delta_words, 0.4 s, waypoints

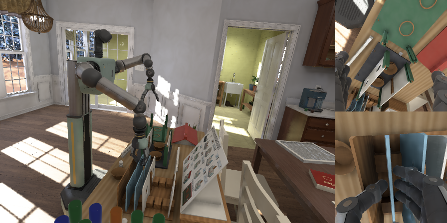R -107 565 942, 6 100 -2, 99 -7 -10, 9, tips 0 -15 145, 23 12 147, 0 12 147, -23 13 147. L -124 349 1590, 7 99 -14, 91 -1 42, 126, tips 0 76 145, 23 -74 147, 0 -74 147, -23 -74 147. Base. Camera 709, 2 27 96, 100 -9 0

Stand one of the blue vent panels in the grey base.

R right 0 close 9t500503500i500496500m500491500r500491500 L right 0t500500500i500501500m500500500r500501500 B500500500
